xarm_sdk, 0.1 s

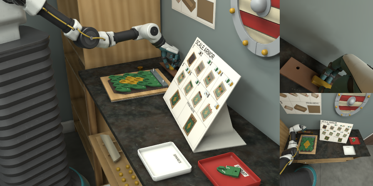R 624 -409 37, 0 -1 -100, 88 -47 0, 11, tips 15 34 124, 24 60 126, 6 60 125, -10 41 58, -21 40 53. Base. Camera -675 -1574 748, 61 66 -44, 72 -69 -4
arm.set_servo_cartesian([623.7, -409.0, 37.2, 179.9, 0.3, 61.8])
arm.set_gripper_position(96)
arm.move_thumb(15.1, 34.0, 124.2)
arm.move_index(23.7, 59.6, 125.8)
arm.move_middle(5.8, 60.2, 125.4)
arm.move_ring(-9.5, 40.9, 57.8)
arm.move_little(-21.4, 40.4, 52.6)
base.move(0.0, 0.0, 0.0)

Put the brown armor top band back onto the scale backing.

arm.set_servo_cartesian([623.2, -408.8, 53.5, 179.9, 0.3, 61.8])
arm.set_gripper_position(0)
arm.move_thumb(16.9, 51.3, 117.8)
arm.move_index(22.0, 49.5, 122.5)
arm.move_middle(5.5, 51.7, 122.0)
arm.move_ring(-10.0, 41.4, 56.6)
arm.move_little(-21.3, 41.3, 50.7)
base.move(-0.1, -0.1, 0.0)
